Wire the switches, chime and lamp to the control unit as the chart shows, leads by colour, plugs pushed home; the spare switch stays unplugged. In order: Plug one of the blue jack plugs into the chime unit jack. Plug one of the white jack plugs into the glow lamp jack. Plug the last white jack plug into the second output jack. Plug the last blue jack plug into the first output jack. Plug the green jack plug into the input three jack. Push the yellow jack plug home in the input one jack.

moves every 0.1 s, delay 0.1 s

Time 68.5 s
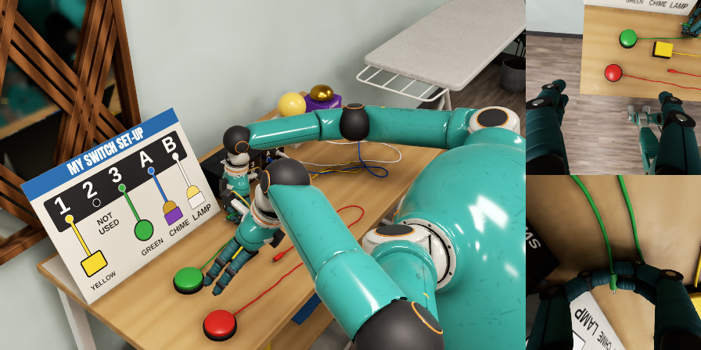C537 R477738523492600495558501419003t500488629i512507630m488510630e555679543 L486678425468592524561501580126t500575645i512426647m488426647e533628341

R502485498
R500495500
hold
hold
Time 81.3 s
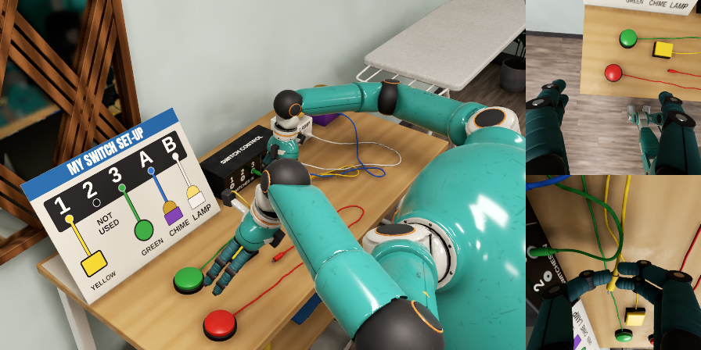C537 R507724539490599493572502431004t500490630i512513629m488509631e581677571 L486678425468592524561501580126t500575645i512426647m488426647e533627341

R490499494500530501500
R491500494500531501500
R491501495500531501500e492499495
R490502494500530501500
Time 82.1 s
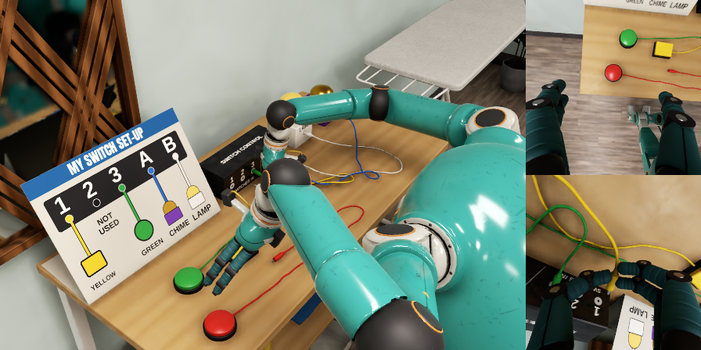C537 R498724534485599504490503401004t500490630i512513628m488509631e574679565 L486678425468592524561501580126t500575645i512426647m488426647e533627341

R490503498500525501500
R485507501500518501500
R480511503501511500500
R480511505501507500500
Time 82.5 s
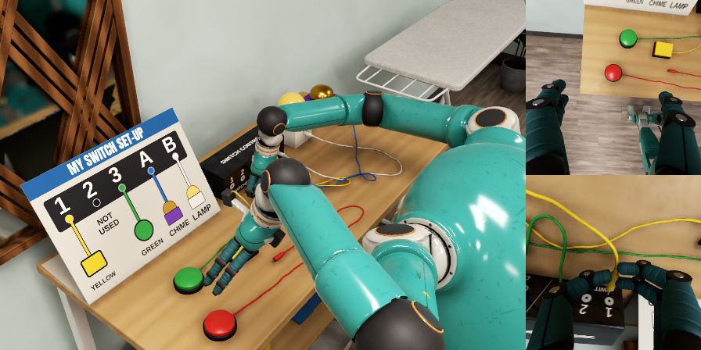C537 R493727534486599509459503409004t500490630i512513628m488509631e569680560 L486678425468592524561501580126t500575645i512426647m488426647e533627341

R484509505500504500500
R492505504500502501500
hold
R500500500
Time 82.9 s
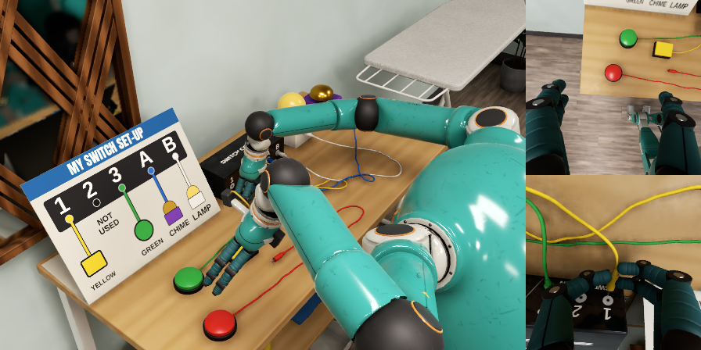C537 R487730536486598511454503411004t500490630i512513628m488509631e565681556 L486678425468592524561501580126t500575645i512426647m488426647e533627341

hold
hold
R498500502
R497500504
R496500504500501499500
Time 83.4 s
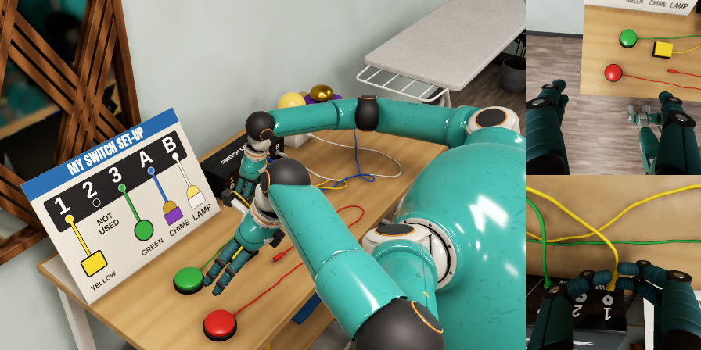C537 R487730536486598511454503411004t500490630i512513628m488509631e565681556 L486678425468592524561501580126t500575645i512426647m488426647e533627341

R496500504
R496500503
R496500503
R496500503
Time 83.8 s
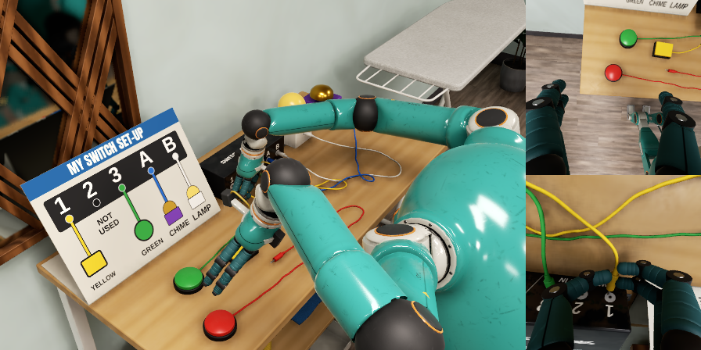C537 R485730538487599511453503412004t500490630i512513628m488509631e564680555 L486678425468592524561501580126t500575645i512426647m488426647e533627341

R495500503
R495500503
R496500503
R496500504
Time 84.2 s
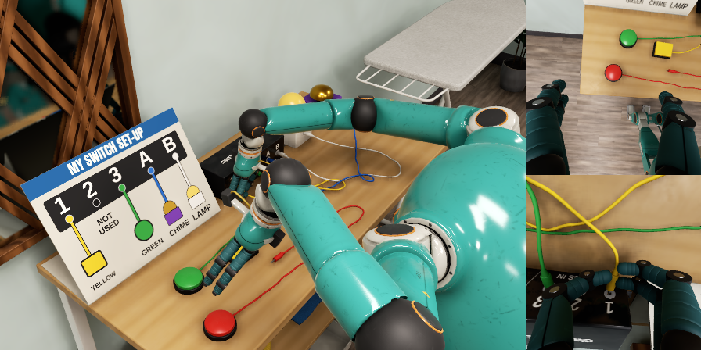C537 R483730539487599511453503412004t500490630i512513628m488509631e562680553 L486678425468592524561501580126t500575645i512426647m488426647e533627341

R496500504
R494499505500500500500
R493499507
R492499508
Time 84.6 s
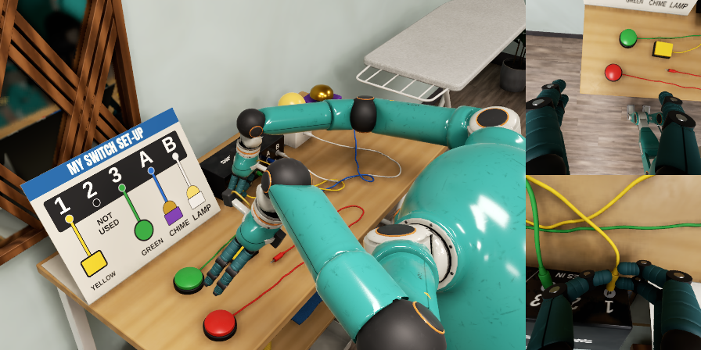C537 R483730539487599510453503412004t500490630i512513629m488509631e562679552 L487678424468592524561501580126t500575645i512426647m488426647e533627341

R491499510
R490498512
R489497513
R499501501500500500500
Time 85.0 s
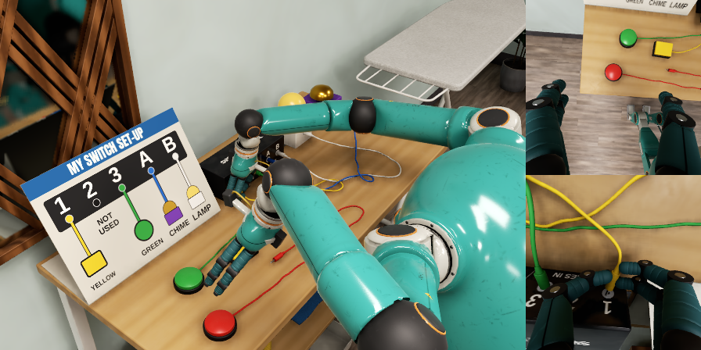C537 R482731539488599510454503411005t500490630i512516630m488509631e560679551 L487678424468592524561501580126t500575645i512426647m488426647e533627341

hold
hold
hold
hold
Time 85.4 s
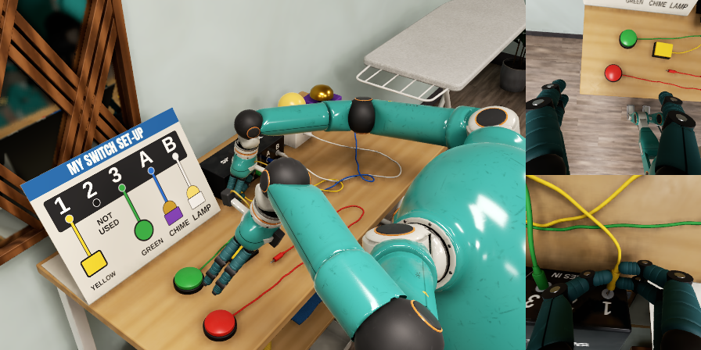C537 R482731539488599510454503411005t500490629i512514630m488509631e561680552 L486678425468592524561501580126t500575645i512426647m488426647e533627341

hold
hold
hold
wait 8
R504500497
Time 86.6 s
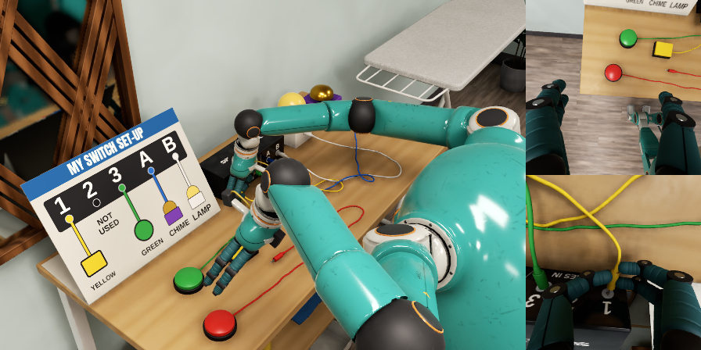C537 R482731539488599509454503411005t500490629i512514630m488509631e561680551 L486678424468592524561501580126t500575645i512426647m488426647e533627341

R508500494
R511501492
R510500492
R506500495
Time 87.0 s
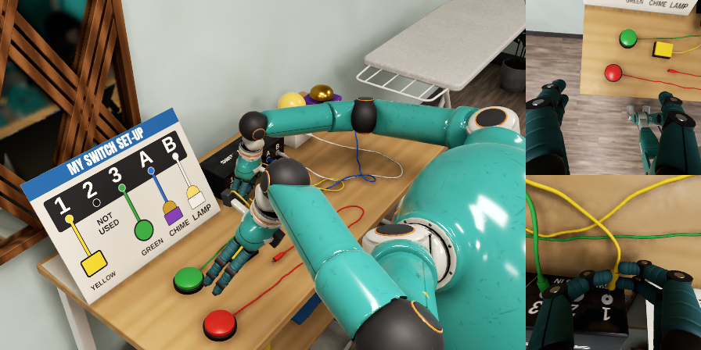C537 R485731537488599510454503411004t500490629i512514629m488509631e563681553 L486678425468592524561501580126t500575645i512426647m488426647e533627341

R502500499
hold
hold
hold
hold
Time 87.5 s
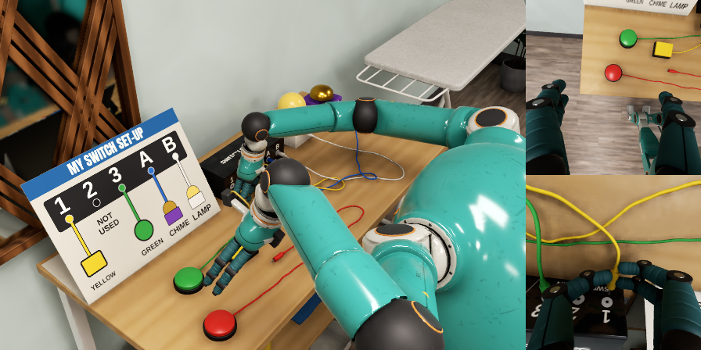C537 R486731536488599510454503411004t500490629i512514629m488509631e563681554 L486678425468592524561501580126t500575645i512426647m488426647e533627341

R499500500499499499500
R498499502497498497500
R497499504497496496500
R497499504497496495500
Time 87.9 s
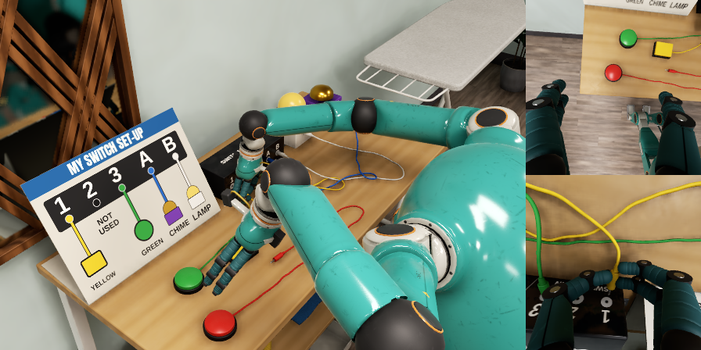C537 R486731537491599507456502410004t500490629i512513629m488509631e563681553 L486678425468592524561501580126t500575645i512426647m488426647e533627341

R497499504497496495500
R497499504496496496500
R497499504496496496500
R497499504497496495500
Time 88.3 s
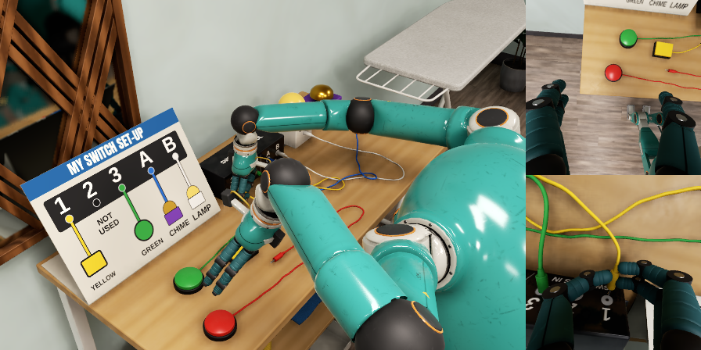C537 R484731538497600501461500408004t500490629i512514629m488509631e560679550 L486678425468592524561501580126t500575645i512426647m488426647e533627341

R497499504498497496500
R497500503
R496499503
R495499504
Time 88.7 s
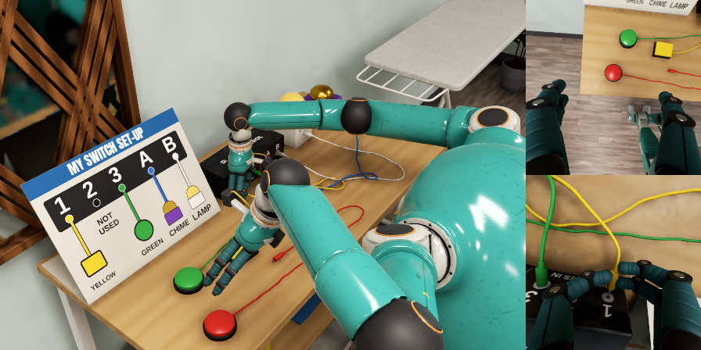C537 R483730540502600498465499406004t500490629i512514629m488509631e557677546 L486678425468592524561501580126t500575645i512426647m488426647e533627341

R495500504
R496500503
R495500504
R494500505
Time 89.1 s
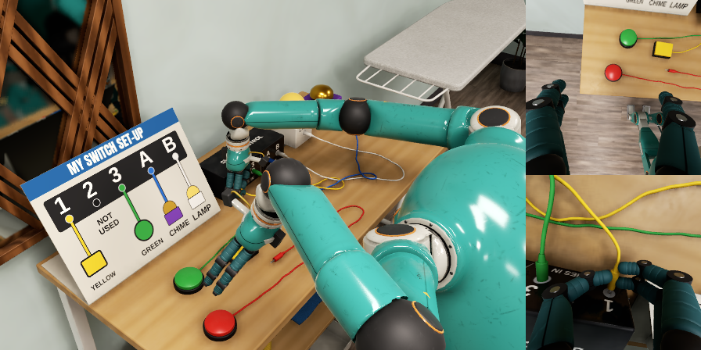C537 R482730541502600498465499406004t500490629i512514629m488509631e555676544 L487678424468592524561501580126t500575645i512426647m488426647e533627341

R494500504
R493500506
R492500507
R491500508
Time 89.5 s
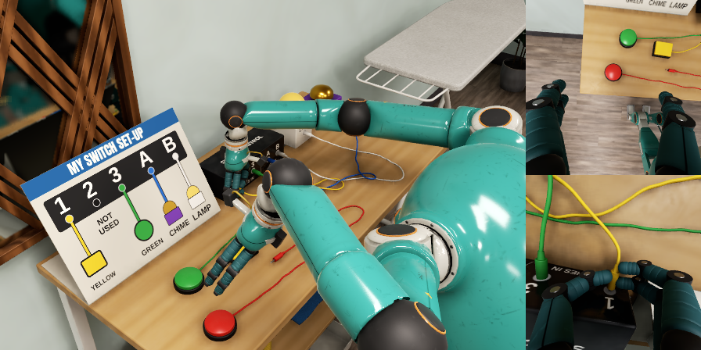C537 R481730541502600498463499407004t500490630i512514629m488509631e554675542 L487678424468592524561501580126t500575645i512426647m488426647e533627341

R499501501500499500500
hold
hold
hold
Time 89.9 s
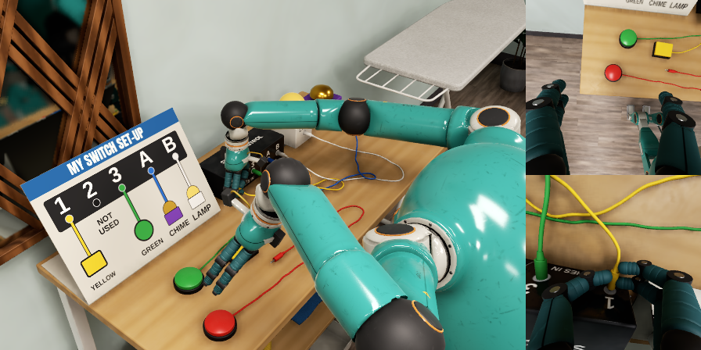C537 R481730541501600499463499407004t500490630i512514629m488509631e555676544 L486678425468592524561501580126t500575645i512426647m488426647e533627341

hold
hold
R498499502499498498500
R499498502497497496500
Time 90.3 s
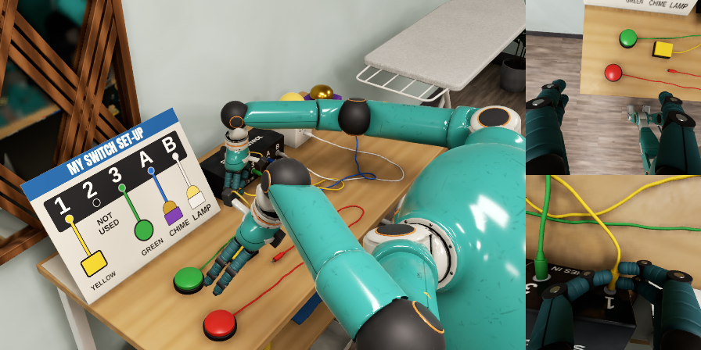C537 R481730541501600499463499407004t500490630i512514629m488509631e555676543 L487678424468592524561501580126t500575645i512426647m488426647e533627341

R499498501496497495500
R498498502497498496500
hold
R496499504
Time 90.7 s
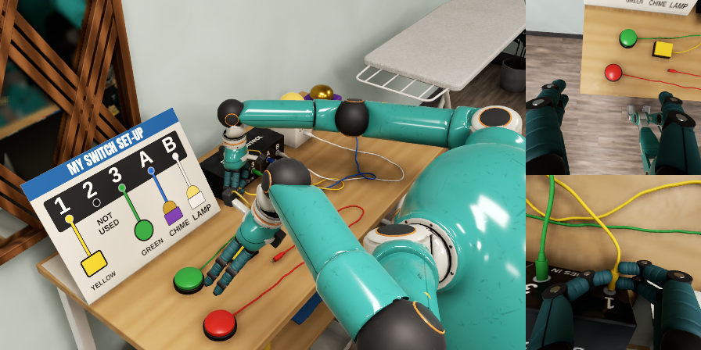C537 R481730541506600495463497407004t500490630i512514629m488509631e552674539 L487678424468592524561501580126t500575645i512426647m488426647e533627341

R494499506
R493499507
R498502501500500500500
hold
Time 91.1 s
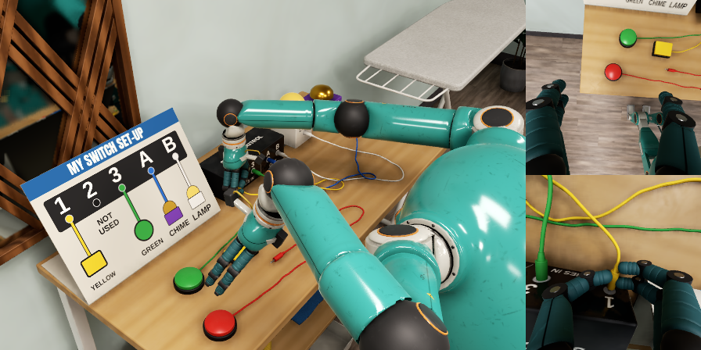C537 R481730541505600495461497408004t500490630i512514629m488509631e551673537 L487678424468592524561501580126t500575645i512426647m488426647e533627341

R500501501
hold
hold
hold
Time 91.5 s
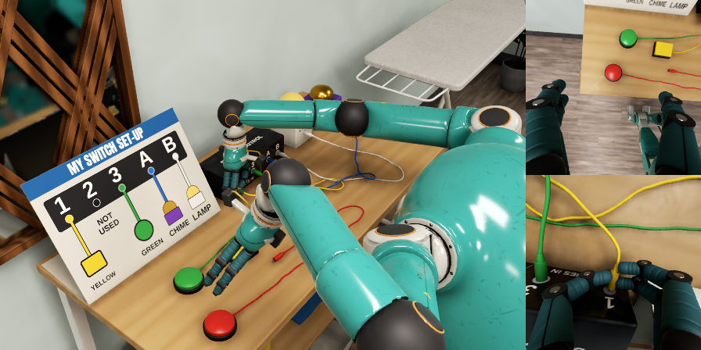C537 R481730541505600495460497408004t500490629i512514629m488509631e552675540 L487678424468592524561501580126t500575645i512426647m488426647e533627341

hold
R498500501498498496500
R499499501496498494500
R499499501496498495500
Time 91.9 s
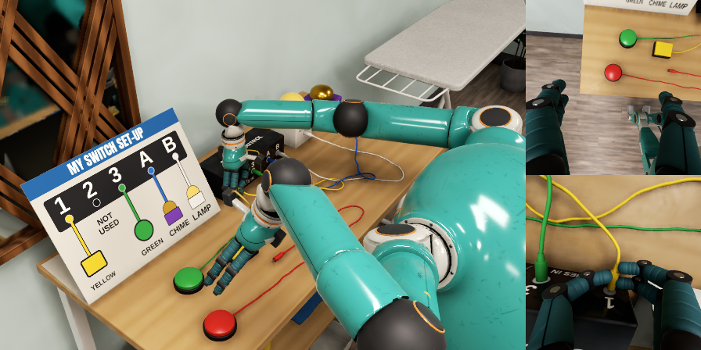C537 R481730541508599493460497408004t500490629i512514630m488509631e551673537 L487678424468592524561501580126t500575645i512426647m488426647e533627341

hold
hold
R498502501500499500500e503503508
Re503503508
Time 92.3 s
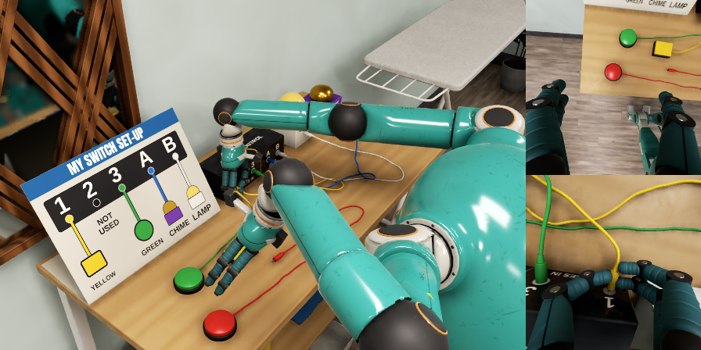C537 R481730541509599491457496410004t500490630i512514630m488509631e547670527 L487678424468592524561501580126t500575645i512426647m488426647e533627341

R500501501499497499500
hold
hold
R499501501
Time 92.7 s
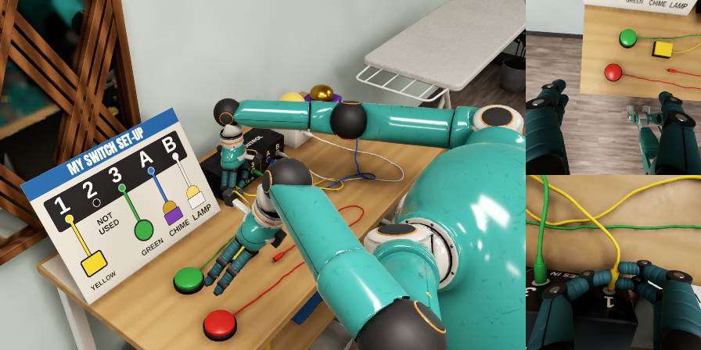C537 R481730541508599492456496410005t500490630i512514630m488509631e549672532 L487678424468592524561501580126t500575645i512426647m488426647e533627341

Rt500508495i500495497m500492496
R500501501t500499500i500499500m500499500
R500501500500498500500t500498500i500502500m500501500
R500501501502501502500t500498500i500503500m500503500
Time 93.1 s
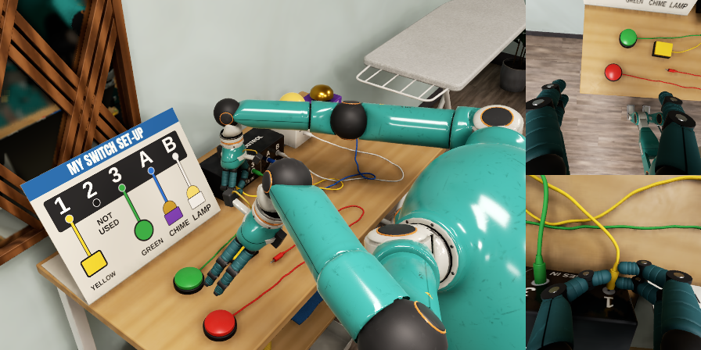C537 R480730540508599492456496410006t500488630i512513630m488509631e549672532 L487678424468592524561501580126t500575645i512426647m488426647e533627341

R502501500504503504500t500497500i500505500m500504500
R504501499505505505500t500493500i500507501m500509500
R504502499506506506500t500492500i500504501
R503501499506507507500t500495499i500500501
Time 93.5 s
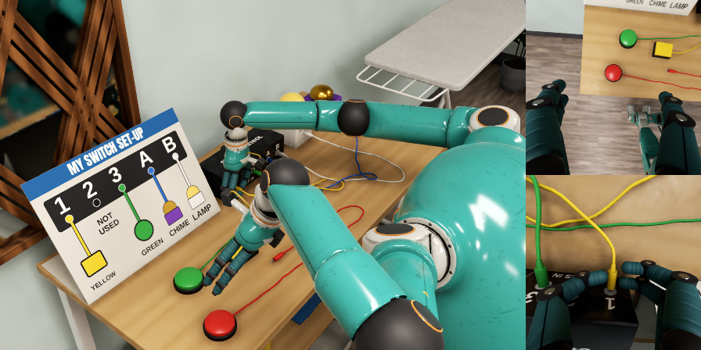C537 R481730541500600498451499413018t500483630i512519630m488516631e554676543 L486678425468592524561500580126t500575645i512426647m488426647e533627341

R503501499505505505500t500499499m500502499
R502501499502502502500t500501500
hold
hold
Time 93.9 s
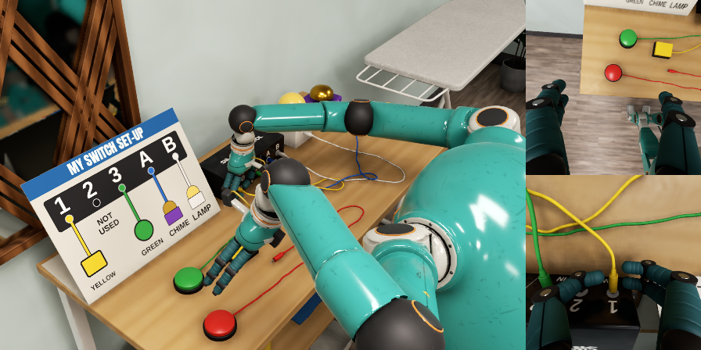C537 R482731540494600504446501416021t500480630i512518631m488519630e559679549 L486678425468592524561500580126t500575645i512426647m488426647e533627341

R499499500500502501500t500504500i500496500m500496500
R499497500501504501500t500505500i500495500
R499498500501503501500i500495500m500495500
Rt500504500i500495500m500495500
Ri500495500m500495500
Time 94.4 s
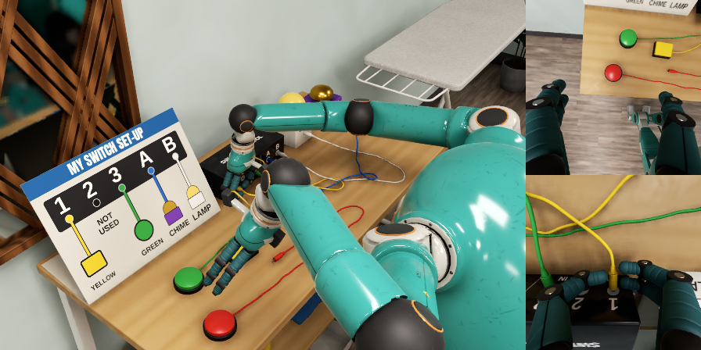C537 R481730540493600505443501418013t500485630i512514631m488515630e559679549 L486678425468592524561501580126t500575645i512426647m488426647e533627341

Rt500503500i500495500m500495501
Rt500498500i500495500m500495501
Ri500495500m500500499
Rt500503497i500498498m500498498
